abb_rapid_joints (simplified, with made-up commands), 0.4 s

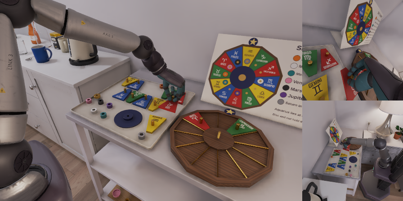R joints -41 35 -51 94 1 36 45, 603 -37 79, -2 0 -100, 71 -71 -1, 3, tips 15 36 125, 24 55 126, 6 53 125, -10 41 61, -21 40 55. Torso joints 470. Base. Camera 133 -420 462, 56 62 -55, 73 -69 -3
MoveAbsJ [-40.8,34.6,-51.4,94.2,1.2,35.6,45.2], v10, fine, tool0;
g_MoveTo 3.4;
Set_thumb [15.0,35.5,124.7];
Set_index [24.3,55.2,125.6];
Set_middle [6.1,52.6,125.4];
Set_ring [-9.7,41.1,60.8];
Set_little [-21.3,40.1,55.1];
Set_torso [469.5];
Set_base [0.0,0.0,0.0];

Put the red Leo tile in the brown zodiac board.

MoveAbsJ [-28.7,26.0,-50.6,98.5,-0.4,35.0,30.4], v300, fine, tool0;
g_MoveTo 0.5;
Set_thumb [16.0,41.2,123.2];
Set_index [23.1,50.7,124.1];
Set_middle [6.1,51.1,124.6];
Set_ring [-9.8,41.3,60.6];
Set_little [-21.0,40.0,55.0];
Set_base [0.0,0.1,0.0];
